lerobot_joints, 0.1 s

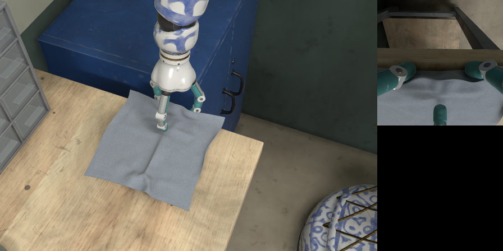R joints -5 32 -21 -11 16 -14 -115, 708 251 23, 0 18 -98, -87 48 9, 67, tips 0 -41 147, 36 21 147, -36 21 147. Torso joints 771. Camera 452 781 760, 23 -56 -80, -93 -38 0
{"j1.pos": -4.9, "j2.pos": 31.7, "j3.pos": -21.0, "j4.pos": -11.5, "j5.pos": 15.6, "j6.pos": -13.8, "j7.pos": -115.2, "grip.pos": 47, "thumb_x.pos": 0.0, "thumb_y.pos": -40.6, "thumb_z.pos": 146.5, "index_x.pos": 36.1, "index_y.pos": 20.7, "index_z.pos": 146.7, "middle_x.pos": -36.0, "middle_y.pos": 20.8, "middle_z.pos": 146.5, "t1.pos": 770.6}

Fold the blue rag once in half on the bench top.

{"j1.pos": -4.9, "j2.pos": 31.7, "j3.pos": -21.0, "j4.pos": -11.5, "j5.pos": 15.6, "j6.pos": -13.8, "j7.pos": -115.2, "grip.pos": 41, "thumb_x.pos": 0.0, "thumb_y.pos": -35.7, "thumb_z.pos": 146.5, "index_x.pos": 31.6, "index_y.pos": 18.2, "index_z.pos": 146.7, "middle_x.pos": -32.0, "middle_y.pos": 18.8, "middle_z.pos": 146.5, "t1.pos": 770.6}
